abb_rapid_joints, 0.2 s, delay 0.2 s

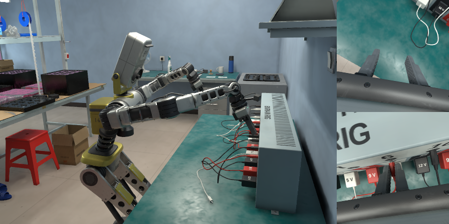R joints 106 18 -95 50 83 -77 41, 679 -175 174, 48 -7 -88, -14 -99 0, 11. L joints 116 75 -88 116 82 -91 51, 450 352 206, 54 11 -84, 20 -98 0, 54. Torso joints 276. Base. Camera 529 -1414 605, -17 95 -27, 98 17 -3
T_ROB_R: MoveAbsJ [105.7,17.9,-95.3,49.6,83.2,-77.0,40.6], vmax, fine, tool0;
T_ROB_R: g_MoveTo 10.9;
T_ROB_L: MoveAbsJ [115.6,74.9,-87.7,116.4,81.6,-91.1,51.4], vmax, fine, tool0;
T_ROB_L: g_MoveTo 53.8;
Set_torso [275.8];
Set_base [0.0,0.0,0.0];

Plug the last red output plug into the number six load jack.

T_ROB_R: MoveAbsJ [104.6,13.7,-94.8,40.5,83.2,-76.1,35.7], vmax, fine, tool0;
T_ROB_R: g_MoveTo 0.0;
T_ROB_L: MoveAbsJ [115.4,74.7,-87.8,116.1,81.5,-90.9,51.3], vmax, fine, tool0;
Set_base [-0.2,0.0,0.0];
